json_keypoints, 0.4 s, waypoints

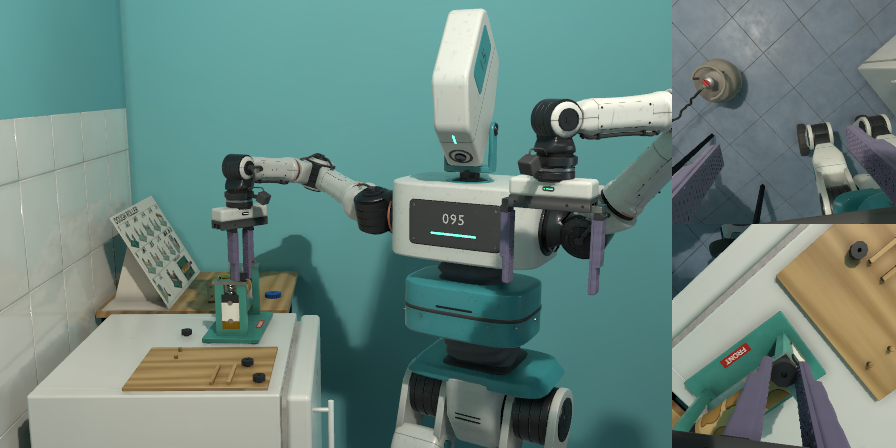R 203 -524 169, 1 0 -100, 96 -27 1, 25. L 353 263 299, 0 0 -100, 0 -100 0, 128. Base. Camera 1494 613 607, -82 -55 -18, -55 83 -1
{"right": {"points": [202.0, -524.0, 289.0, 181.1, -518.5, 168.9, 224.3, -530.4, 169.1]}, "left": {"points": [353.1, 263.5, 418.6, 353.1, 189.4, 298.6, 353.4, 337.4, 298.5]}, "base": [0.0, 0.0, 0.000]}

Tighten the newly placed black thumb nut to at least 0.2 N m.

{"right": {"points": [202.4, -523.9, 289.0, 198.6, -515.5, 169.0, 206.5, -533.9, 169.1]}, "left": {"points": [352.8, 262.9, 418.6, 352.8, 188.9, 298.6, 353.0, 336.9, 298.6]}, "base": [-0.1, 0.0, -0.001]}
